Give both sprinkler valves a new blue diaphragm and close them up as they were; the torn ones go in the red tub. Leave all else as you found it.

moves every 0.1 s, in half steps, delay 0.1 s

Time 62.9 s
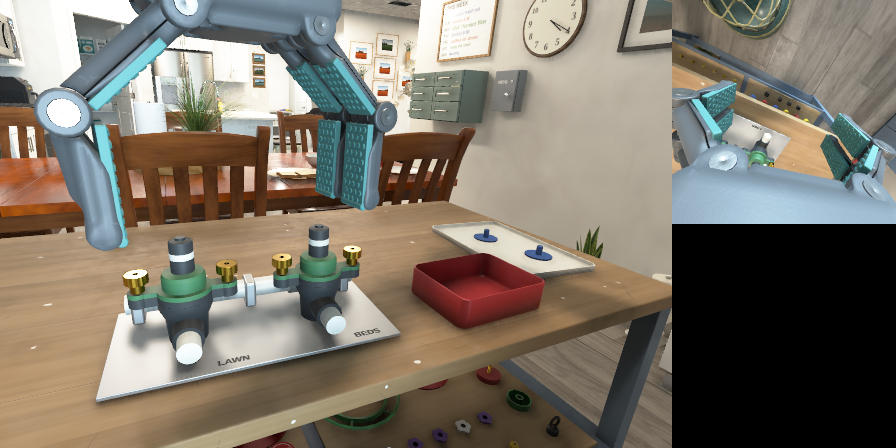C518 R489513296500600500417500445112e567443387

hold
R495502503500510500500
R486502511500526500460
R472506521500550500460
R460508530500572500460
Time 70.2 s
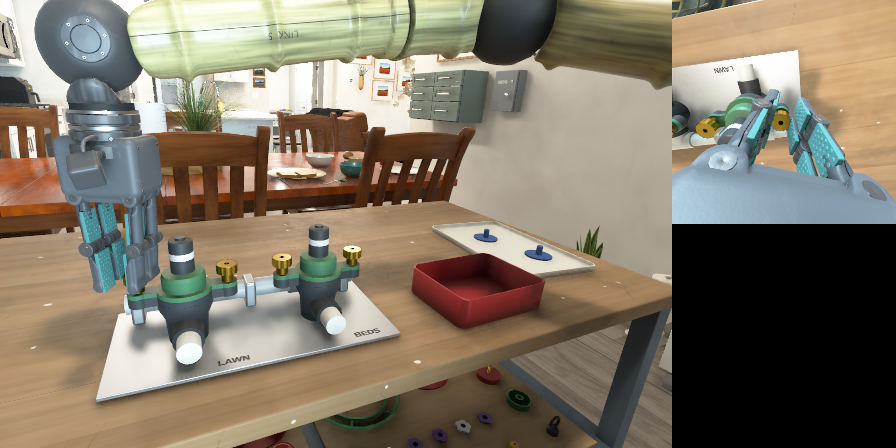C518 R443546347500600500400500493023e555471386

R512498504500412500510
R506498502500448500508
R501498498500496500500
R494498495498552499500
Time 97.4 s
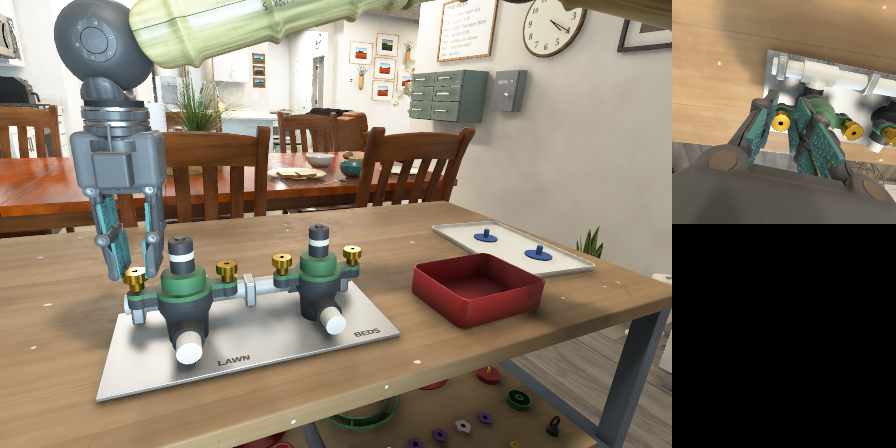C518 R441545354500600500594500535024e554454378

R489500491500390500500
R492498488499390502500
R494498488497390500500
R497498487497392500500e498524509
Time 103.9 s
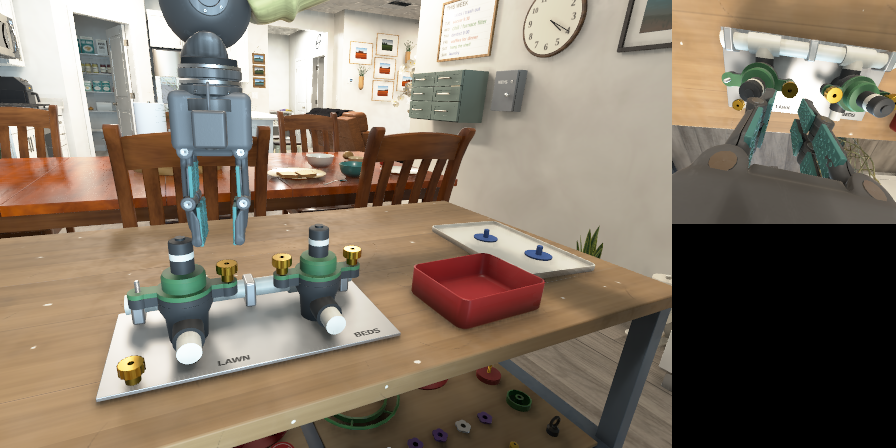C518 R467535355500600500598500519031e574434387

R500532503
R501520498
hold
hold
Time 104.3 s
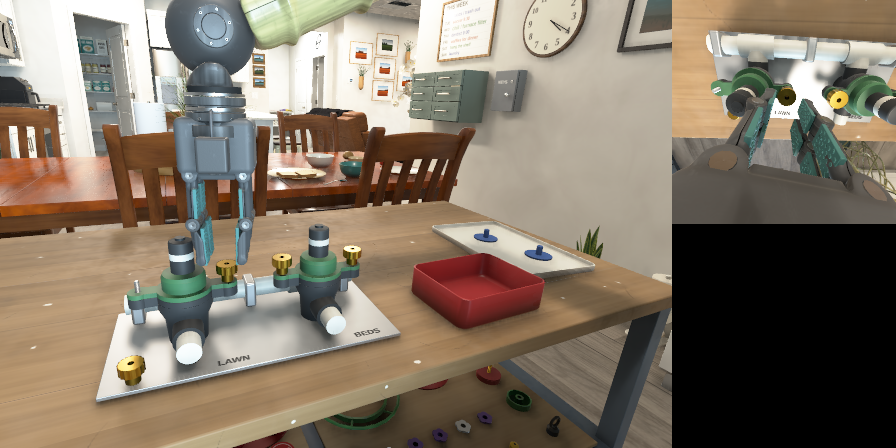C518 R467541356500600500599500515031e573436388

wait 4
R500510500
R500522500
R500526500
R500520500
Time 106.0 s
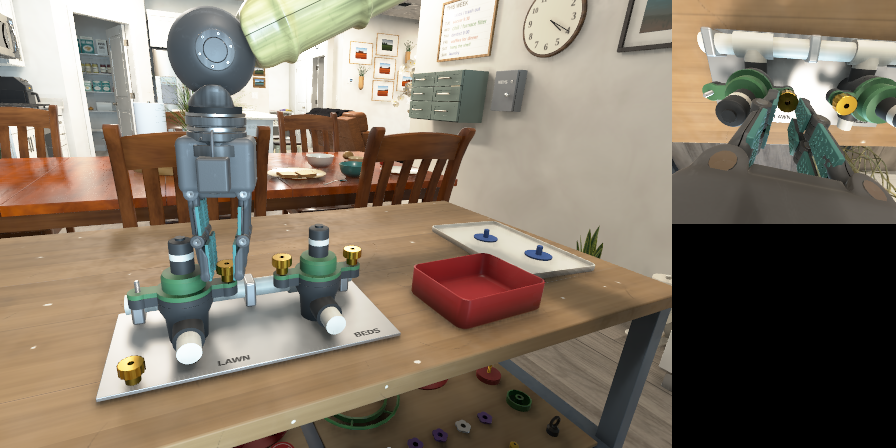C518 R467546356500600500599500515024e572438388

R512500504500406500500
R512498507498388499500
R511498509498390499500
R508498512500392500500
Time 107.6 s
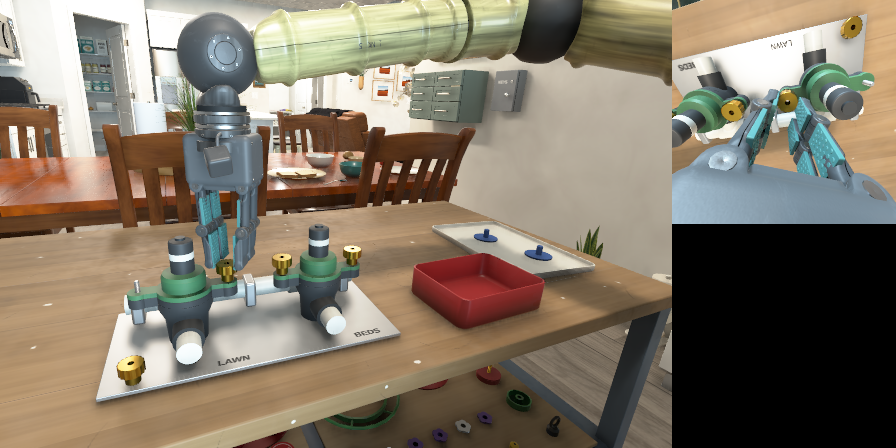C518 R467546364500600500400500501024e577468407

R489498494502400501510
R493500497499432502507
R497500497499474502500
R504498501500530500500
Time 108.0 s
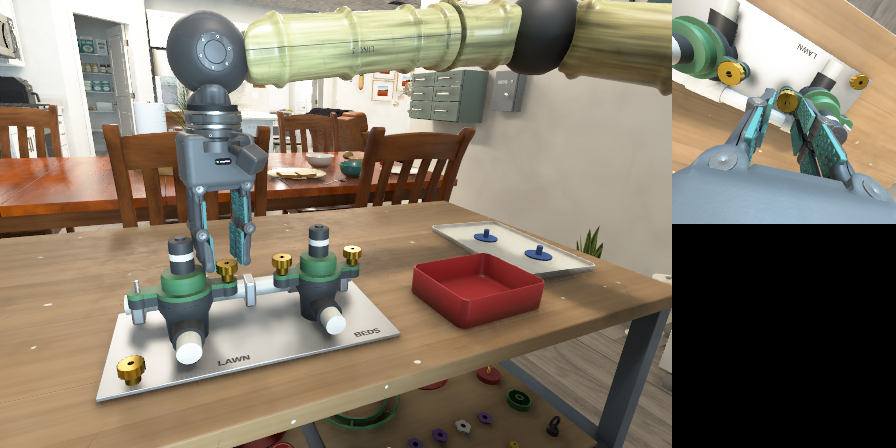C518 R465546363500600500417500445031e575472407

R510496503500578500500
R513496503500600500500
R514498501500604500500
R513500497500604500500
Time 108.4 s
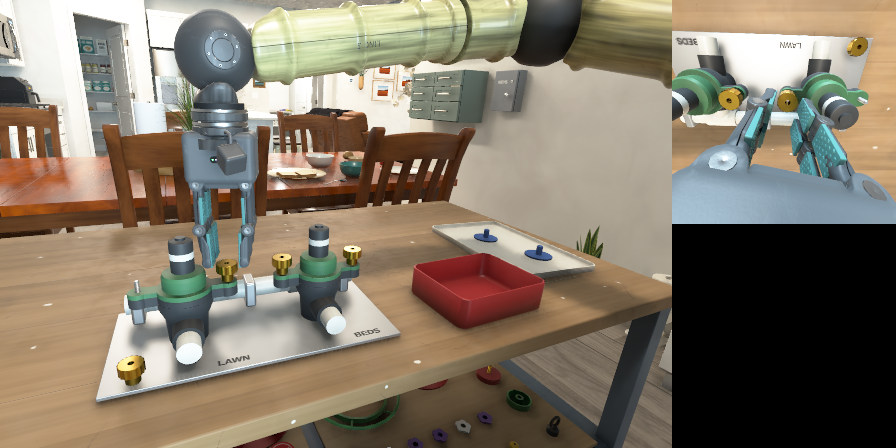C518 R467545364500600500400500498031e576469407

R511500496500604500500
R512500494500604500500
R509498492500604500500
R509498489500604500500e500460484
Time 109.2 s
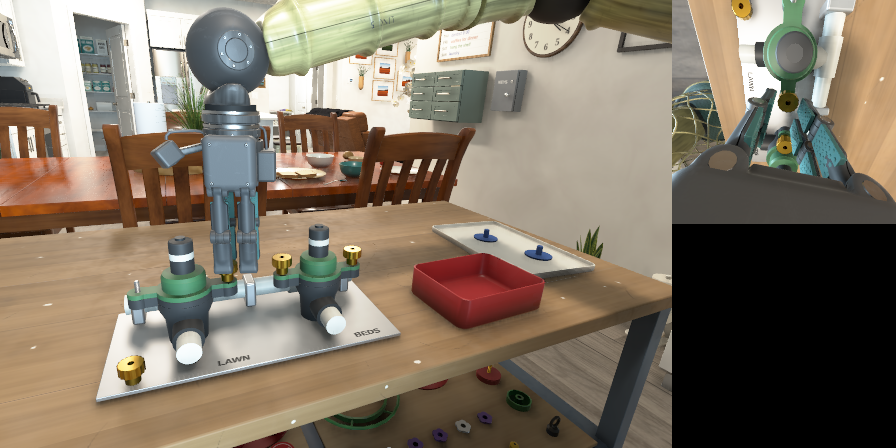C518 R470545360500600500496500600031e578455403

R497498487498604499500
R493500487500606500500
R490500490500608500500
R490500490500610500500
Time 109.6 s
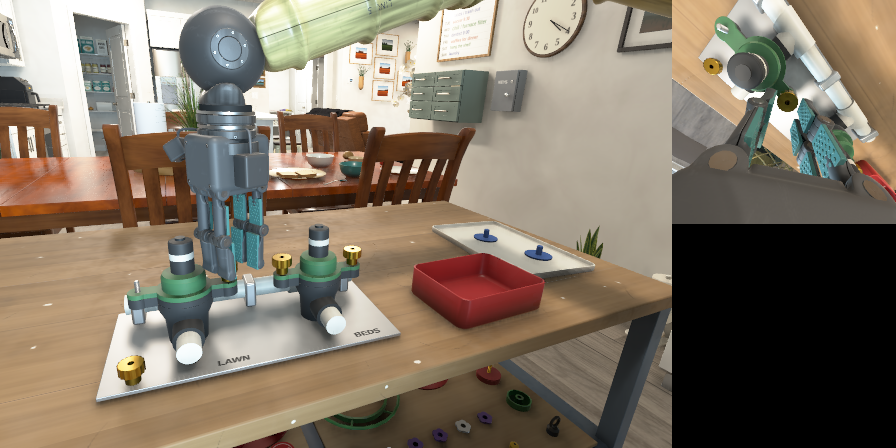C518 R469545357500600500568500573031e575447397

R488502493500608500488e481458456
R490502497500578500500
hold
R504500501500472500500
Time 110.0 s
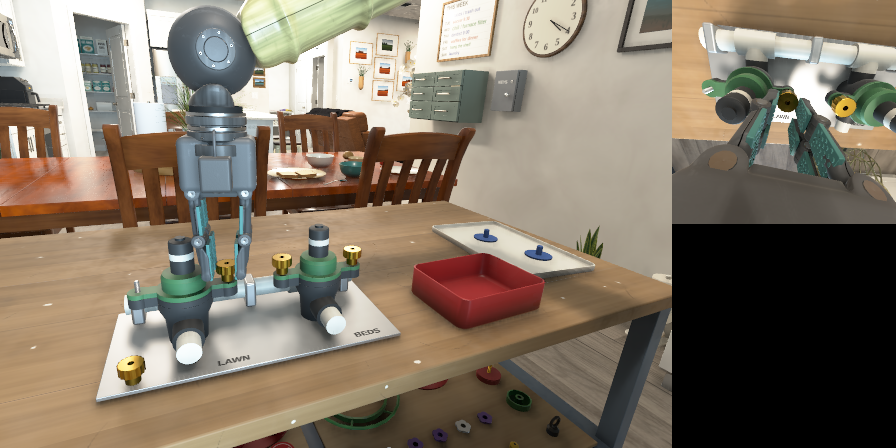C518 R467546356500600500599500517024e572439389

R510500503500418500500
R512500507500392500500
R511500509500390500500
R510500510500392500500
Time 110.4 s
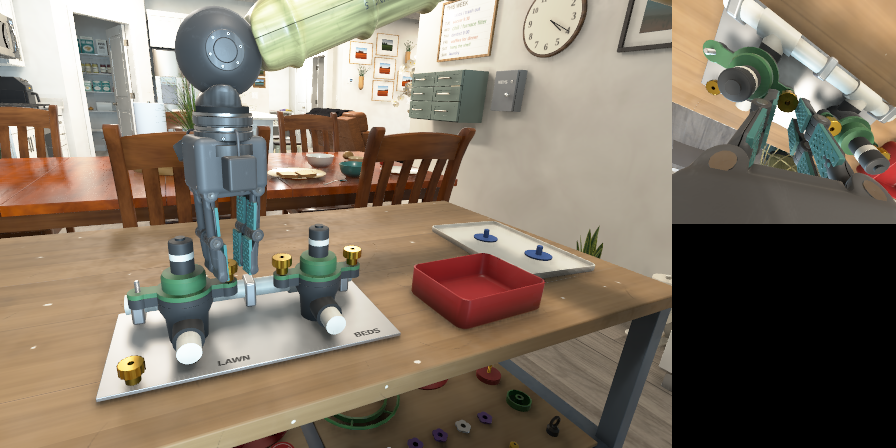C518 R469546357500600500573500569024e574444394

R507500511498394499500
R504500511498394499500
R501500511500394500500
R498500512500396500500
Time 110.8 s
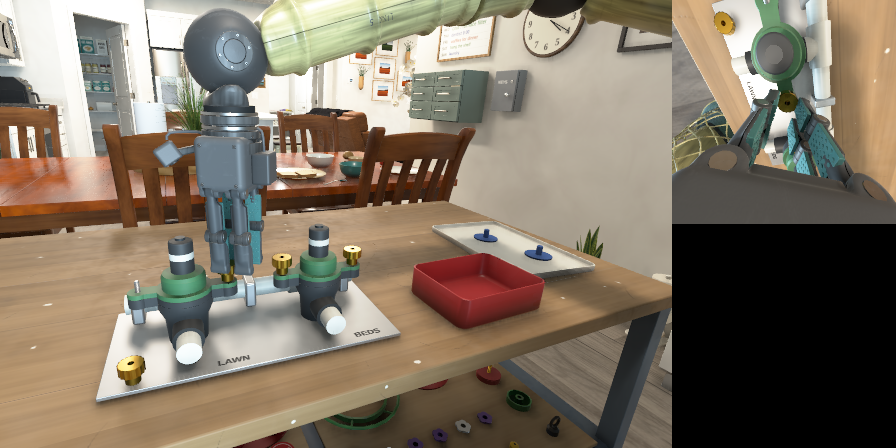C518 R470546360500600500502500600023e577453402

R496500512500396500500
R494500511498396499500
R492500509498396499500
R489500507499396502500
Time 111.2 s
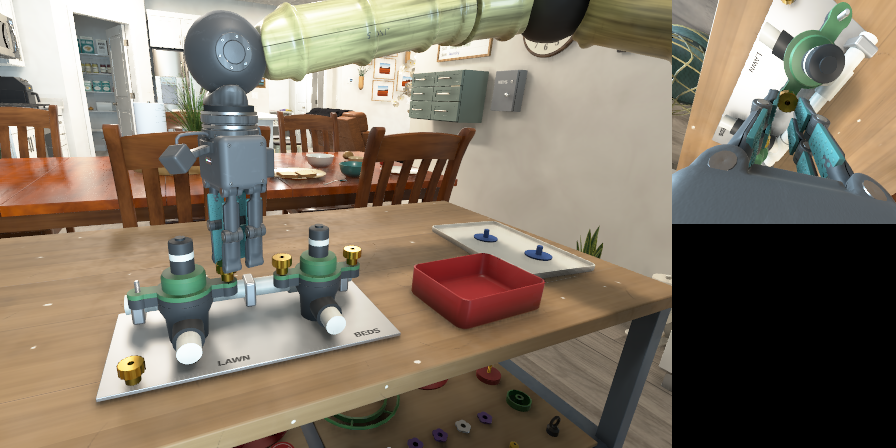C518 R469546363501600500432500573023e578461406

R489500504499396502500
R487500503500396500500
R487500500500396500500
R487500497499396502500
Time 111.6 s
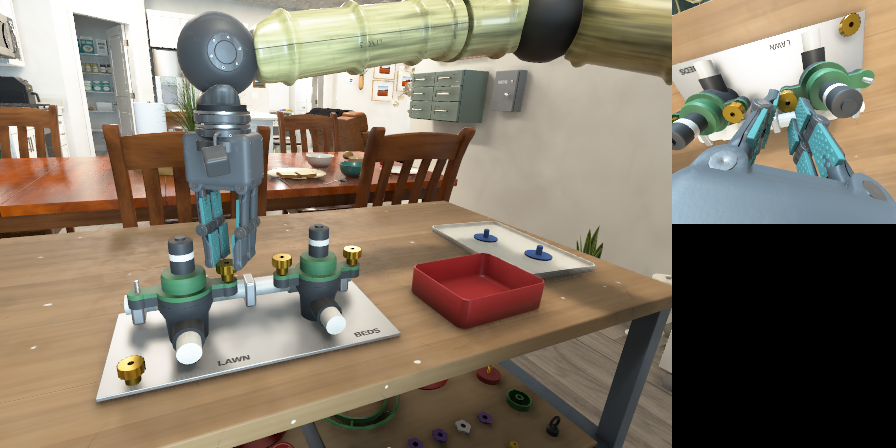C518 R467546364501600500400501504023e577468407

R488500496499398502500
R491500495499426502500
R497500497500468500500
hold
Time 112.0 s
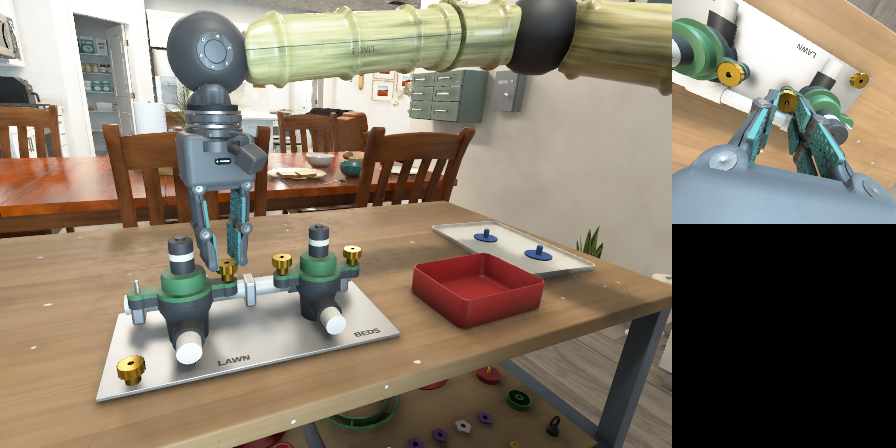C518 R465546363501600500416501446023e575472407

hold
R500500500500498500510
R501500498500502500508
R504498501500540500500
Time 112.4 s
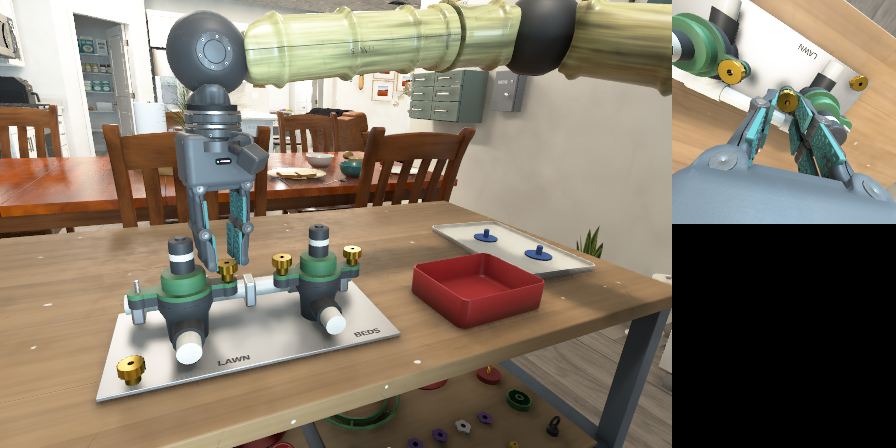C518 R465546363501600500417501444033e575473407

R510496503500580500500
R513496503502600501500
R514498501500604500500
R514500499500604500500
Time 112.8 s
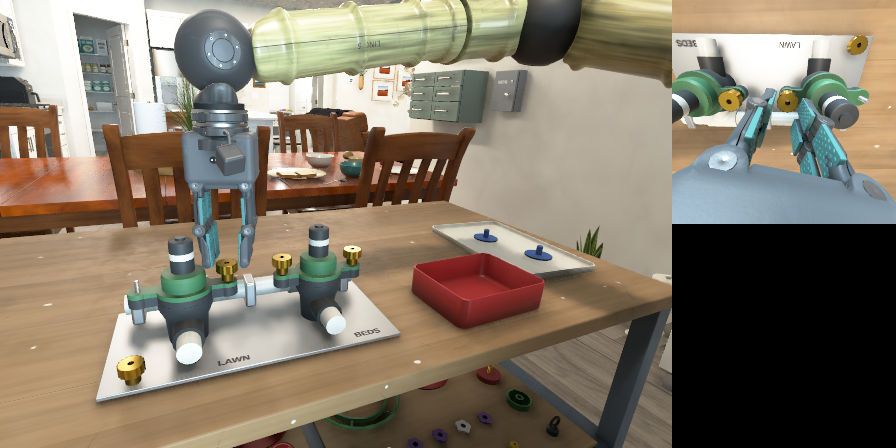C518 R467545364500600500400500499031e576469407

R511498496500604500500
R511498493500604500500
R510498490500604500500
R509500489500604500500
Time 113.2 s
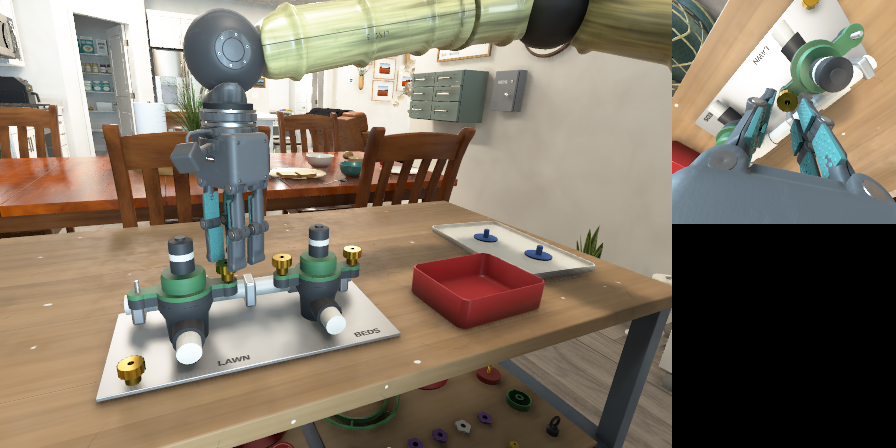C518 R469545363500600500428500570031e578463407

R506500487500604500500
R503500487500604500500
R500500487500604500500e492460475
R500500487500604500500e490458471
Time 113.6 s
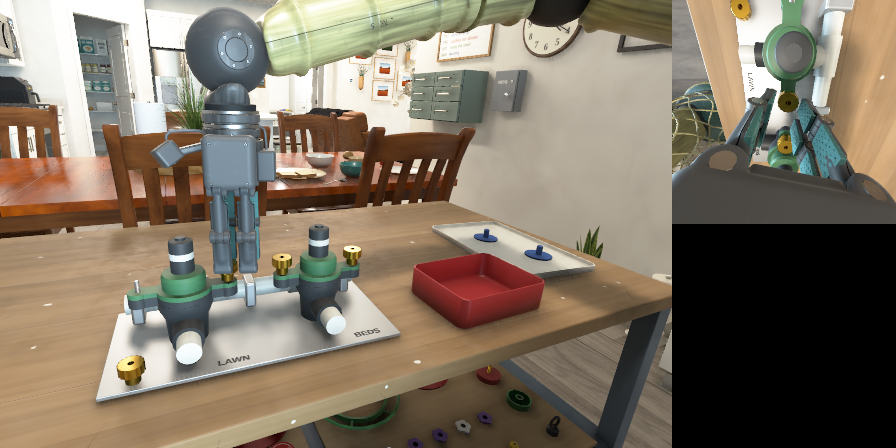C518 R470545360500600500497500600031e578456404

R497498487500604500500e488460470
R494498488500606500500e487462469
R490500490500608500500e485462465
R490502490500608500500e483462461
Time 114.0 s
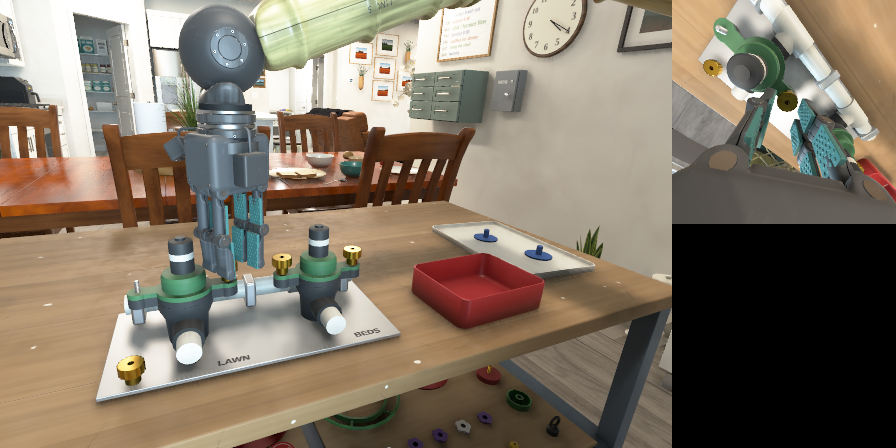C518 R470545357500600500569500572031e575447397

R488502493500606500488e483464461
R490500497500576500500
hold
R504500501500472500500
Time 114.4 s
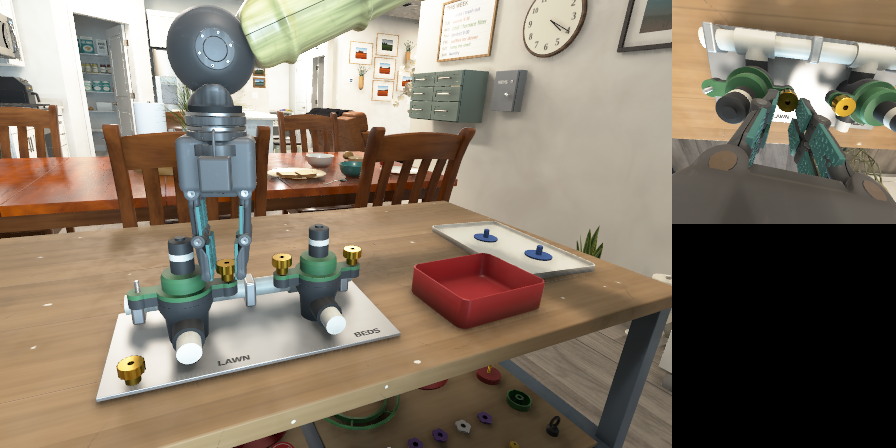C518 R467546356500600500599500517025e572440389

R510500503500418500500
R512500507500392500500
R511500509500390500500
R508500512498392499500
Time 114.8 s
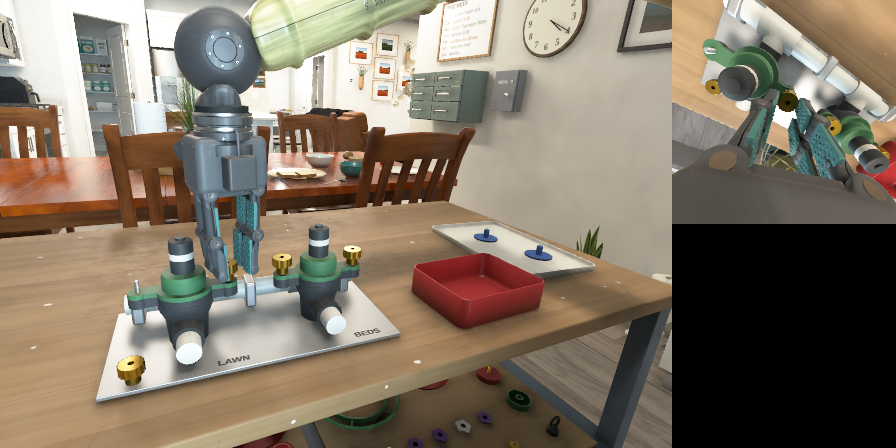C518 R469546357500600501573500569025e574444395

R506500512498394499500
R503500513499396502500
R500500513499396502500
R497500513500394500500
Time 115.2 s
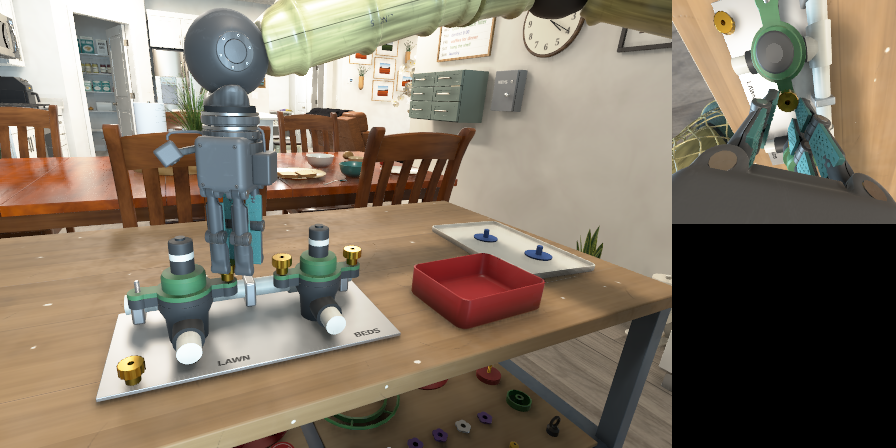C518 R471546360500600500503500600025e577453402

R496500512500396500500
R492500509500396500500
R491500508500398500500
R489500507499396502500
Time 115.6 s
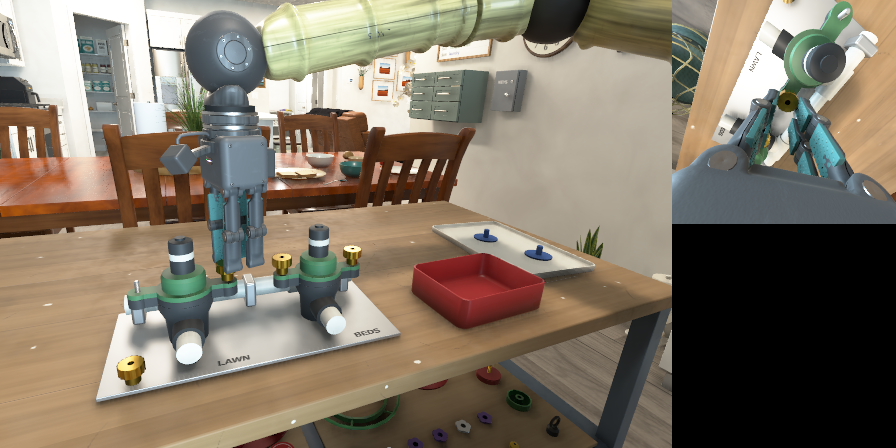C518 R470546363500600501432500573025e578461406

R489500504497396500500
R486498501500396500500
R486498499500396500500
R488498496500396500500
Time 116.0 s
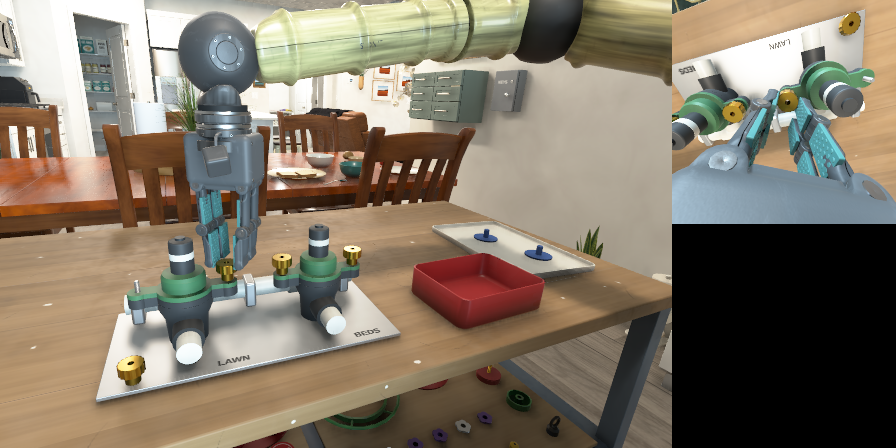C518 R467546364500600500400500504025e577468407

R488500493499398502510
R492500494499424502506
R497498497500464500500
R503498500500520500500
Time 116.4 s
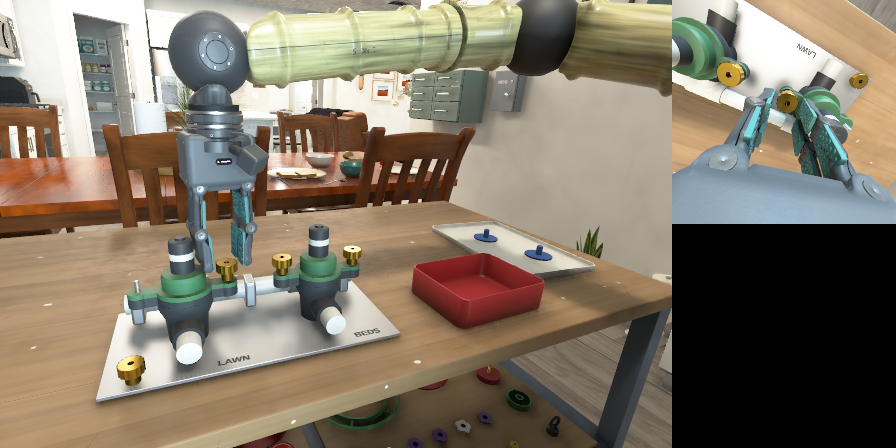C518 R465545363500600500417500445031e575473407

R509498502500570500500
R513496503500598500500
R513496503500604500500
R513500500500604500500
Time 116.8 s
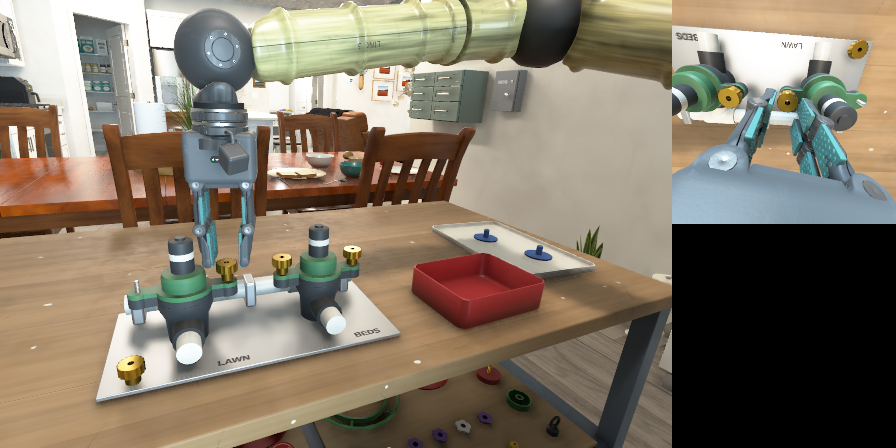C518 R467545364500600500400500494031e576470407

R511500496500604500500
R513500493500604500500
R510500490500604500500
R509498489500604500500
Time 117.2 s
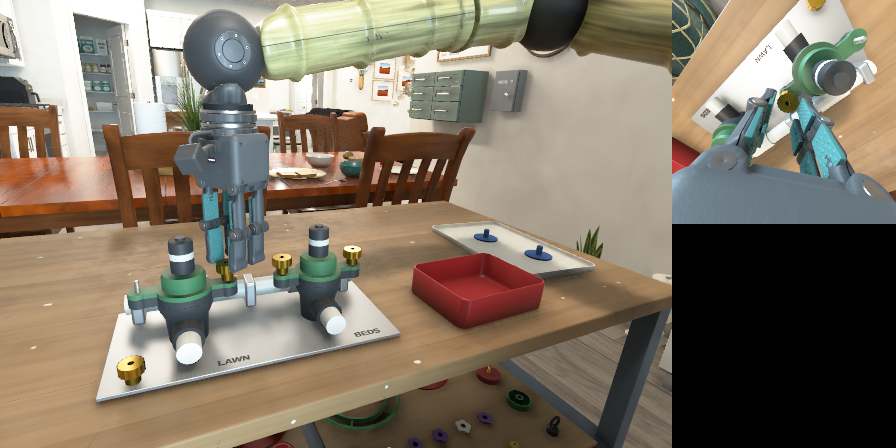C518 R469545363500600500424500565031e578464407

R507500488500604500500
R504498488500604500500
R503498487500604500500
R500498487500604500500
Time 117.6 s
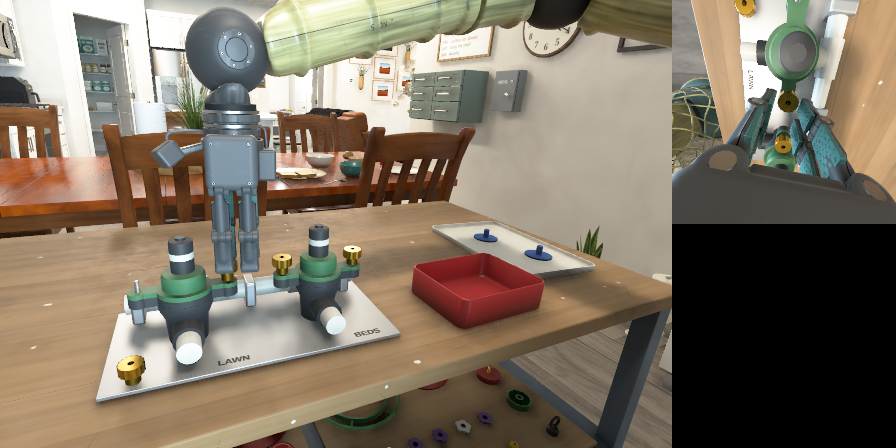C518 R470545360500600500492500600031e578456404

R496500486500604500500e490460471
R494500488500604500500e486456466
R492500488500606500500
R490500490500608500500
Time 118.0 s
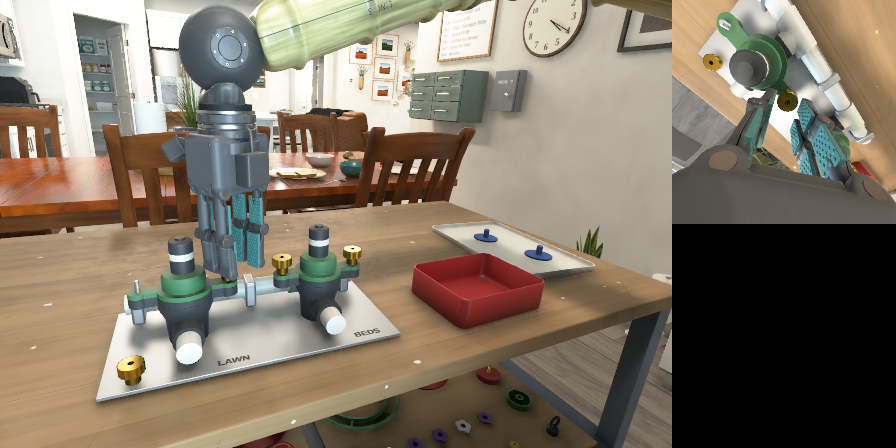C518 R470545358500600500564500576031e576448398

R488502493500610500500
R490502497500586500488
R494500498500544500500
R502500501500490500500
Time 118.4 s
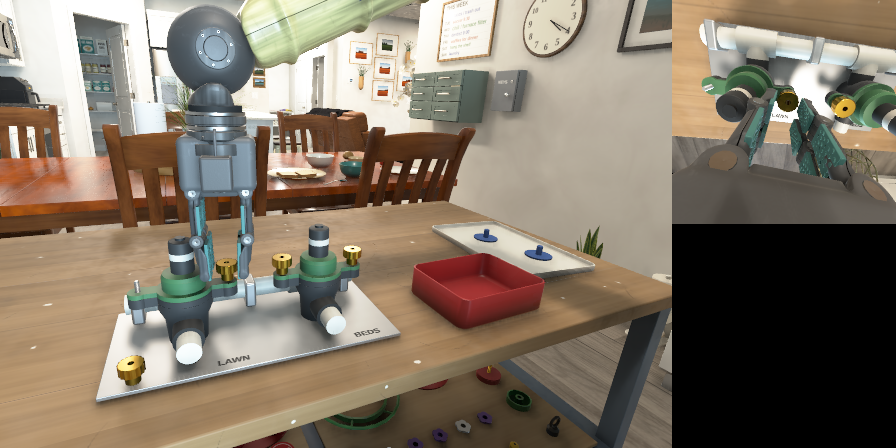C518 R467546356500600500598500518025e572441390

R509500505500434500500
R512498507500398500500
R511498509500390500500
R510498510499390502500
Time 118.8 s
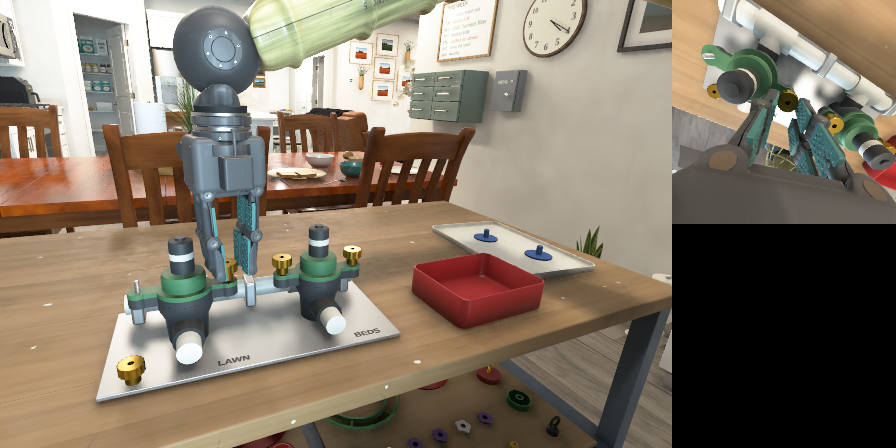C518 R469546357500600500576500564024e574445395

R506498512499394502500
R503498513500396500500
R500498513500396500500
R498498512500396500500
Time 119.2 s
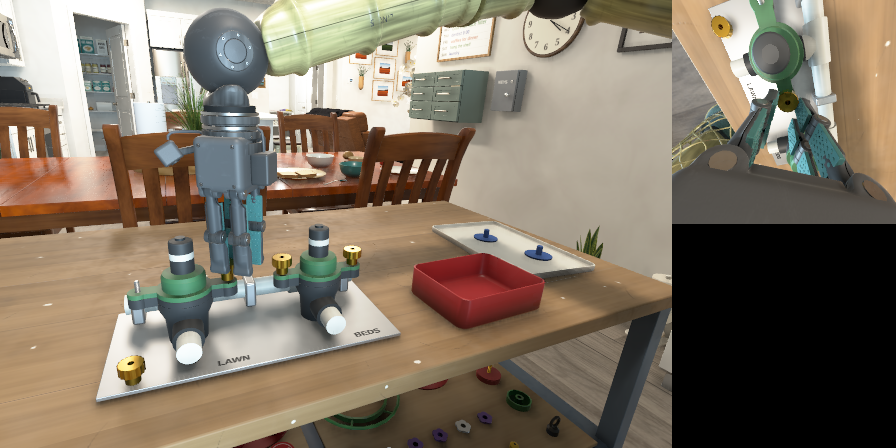C518 R471546360500600500508500600024e577453402

R496498512499396502500
R494498511499396502500
R491498508500398500500
R489498507500396500500
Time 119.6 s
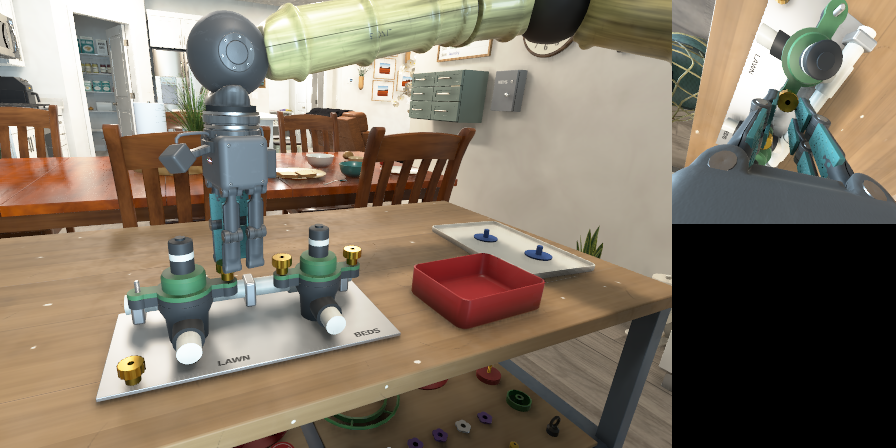C518 R470546363500600500436500577024e578461406

R488498506500396500500
R487498503499396502500
R487498500499396502500
R487498497500396500500
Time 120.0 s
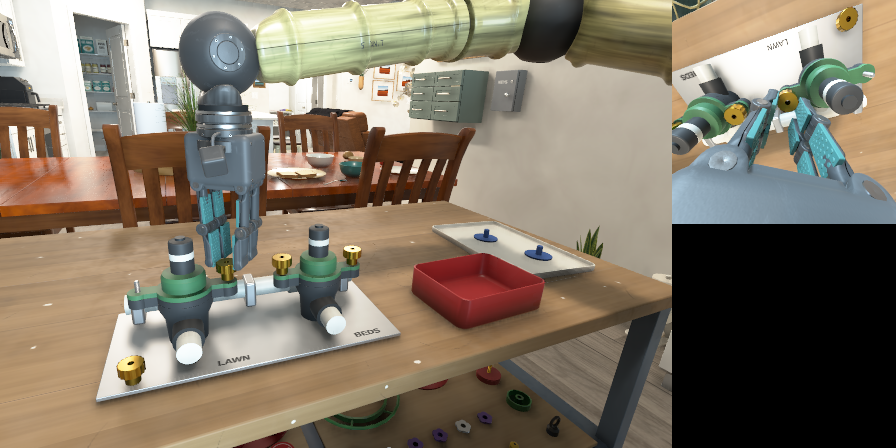C518 R467546364500600500401500510024e577468408

R488498493500396500500
R491498492500416500500
R497498495499456502500
hold
